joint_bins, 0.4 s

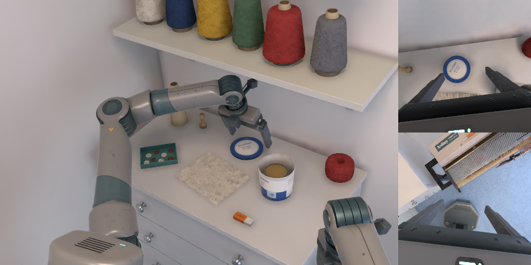R joints 117 14 -89 96 -64 95 -97, 522 16 169, 0 0 -100, 0 -100 0, 128. L joints -15 104 21 94 88 -80 51, 538 693 87, 27 23 -93, 66 -75 1, 128. Torso joints 483. Camera 200 -510 1113, 11 78 -62, 97 -22 -10

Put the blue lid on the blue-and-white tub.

128 128 128 128 128 128 128 255 102 137 130 98 153 135 100 255 128
